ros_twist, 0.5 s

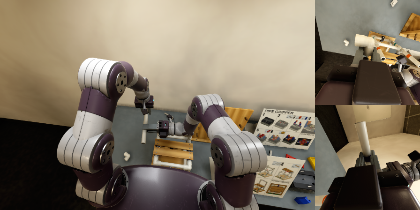R 338 118 378, -10 100 0, -1 0 100, 20. L 447 129 377, 6 -5 -100, 8 -100 6, 27. Base. Camera 16 9 990, 62 8 -78, 13 -99 0

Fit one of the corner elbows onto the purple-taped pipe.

right_twist: {linear: {x: 0.001, y: 0.001, z: 0.000}, angular: {x: 0.00, y: 0.00, z: 0.00}}
right_gripper: {position: 0.000}
left_twist: {linear: {x: -0.001, y: 0.000, z: -0.002}, angular: {x: 0.00, y: 0.00, z: 0.00}}
left_gripper: {position: 0.017}
cmd_vel: {linear: {x: 0.000, y: 0.000}, angular: {z: 0.000}}
